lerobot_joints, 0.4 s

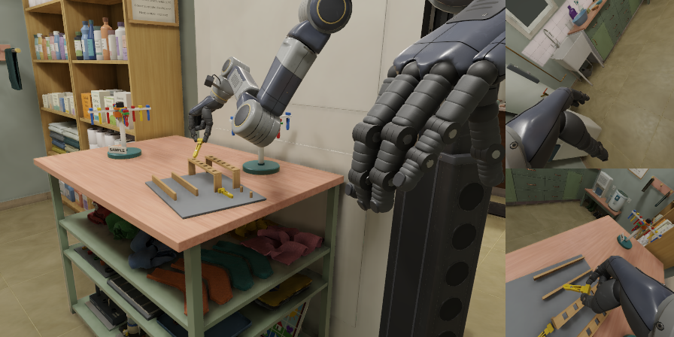R joints 9 33 73 101 -3 -89 -41, 334 -532 974, 7 13 -99, 74 -67 -4, 8, tips 15 30 124, 15 63 126, 6 43 69, -10 41 61, -21 40 55. L joints -59 -54 116 128 77 -93 -6, 284 406 1129, 0 0 -100, -100 0 0, 96, tips 15 12 123, 21 -106 124, 4 -106 125, -13 -107 122, -28 -104 102. Torso joints 702. Base. Camera 486 626 1215, -26 -92 -28, -96 27 0
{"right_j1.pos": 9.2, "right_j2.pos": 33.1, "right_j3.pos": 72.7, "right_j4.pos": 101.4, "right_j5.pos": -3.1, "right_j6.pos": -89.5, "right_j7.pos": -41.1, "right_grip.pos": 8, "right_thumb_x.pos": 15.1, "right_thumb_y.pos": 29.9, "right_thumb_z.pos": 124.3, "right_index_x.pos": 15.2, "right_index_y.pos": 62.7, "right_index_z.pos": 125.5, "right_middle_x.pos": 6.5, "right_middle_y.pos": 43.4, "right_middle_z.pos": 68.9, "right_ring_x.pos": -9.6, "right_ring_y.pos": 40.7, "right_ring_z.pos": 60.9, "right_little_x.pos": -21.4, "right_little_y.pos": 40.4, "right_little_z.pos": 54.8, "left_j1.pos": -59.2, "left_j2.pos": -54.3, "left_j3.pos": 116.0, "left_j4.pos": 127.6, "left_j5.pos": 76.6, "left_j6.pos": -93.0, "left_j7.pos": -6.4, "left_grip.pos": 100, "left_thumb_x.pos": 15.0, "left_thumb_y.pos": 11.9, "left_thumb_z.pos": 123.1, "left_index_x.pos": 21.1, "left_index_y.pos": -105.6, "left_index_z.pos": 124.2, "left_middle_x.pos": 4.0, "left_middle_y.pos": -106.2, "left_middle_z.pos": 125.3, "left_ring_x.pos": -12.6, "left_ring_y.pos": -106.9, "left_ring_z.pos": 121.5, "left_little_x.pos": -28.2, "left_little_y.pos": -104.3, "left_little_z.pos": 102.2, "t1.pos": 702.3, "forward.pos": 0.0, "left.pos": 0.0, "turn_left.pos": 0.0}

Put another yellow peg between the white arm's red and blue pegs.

{"right_j1.pos": 18.1, "right_j2.pos": 36.0, "right_j3.pos": 65.9, "right_j4.pos": 109.3, "right_j5.pos": -14.0, "right_j6.pos": -92.6, "right_j7.pos": -45.5, "right_grip.pos": 0, "right_thumb_x.pos": 15.3, "right_thumb_y.pos": 35.3, "right_thumb_z.pos": 123.4, "right_index_x.pos": 15.4, "right_index_y.pos": 58.2, "right_index_z.pos": 124.5, "right_middle_x.pos": 6.4, "right_middle_y.pos": 43.4, "right_middle_z.pos": 68.7, "right_ring_x.pos": -9.6, "right_ring_y.pos": 40.7, "right_ring_z.pos": 60.7, "right_little_x.pos": -21.1, "right_little_y.pos": 40.5, "right_little_z.pos": 54.7, "left_j1.pos": -59.3, "left_j2.pos": -54.4, "left_j3.pos": 116.1, "left_j4.pos": 127.6, "left_j5.pos": 76.6, "left_j6.pos": -93.0, "left_j7.pos": -6.3, "left_grip.pos": 100, "left_thumb_x.pos": 15.0, "left_thumb_y.pos": 11.9, "left_thumb_z.pos": 123.1, "left_index_x.pos": 21.1, "left_index_y.pos": -105.6, "left_index_z.pos": 124.2, "left_middle_x.pos": 4.0, "left_middle_y.pos": -106.2, "left_middle_z.pos": 125.3, "left_ring_x.pos": -12.6, "left_ring_y.pos": -106.9, "left_ring_z.pos": 121.5, "left_little_x.pos": -28.2, "left_little_y.pos": -104.3, "left_little_z.pos": 102.2, "t1.pos": 702.2, "forward.pos": 0.1, "left.pos": -0.1, "turn_left.pos": 0.0}
